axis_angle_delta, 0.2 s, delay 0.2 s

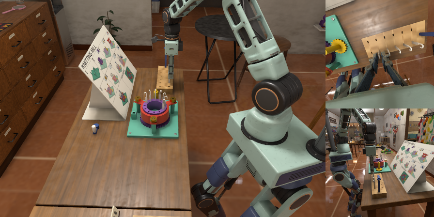R 176 -519 947, 0 1 -100, -34 -94 -1, 14. Base. Camera 532 463 1573, -24 -74 -63, -95 30 0

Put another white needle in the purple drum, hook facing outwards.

position: 0.0 0.1 -0.6; rotation: -0.84 -0.55 0.02 0.5; gripper: 0.0
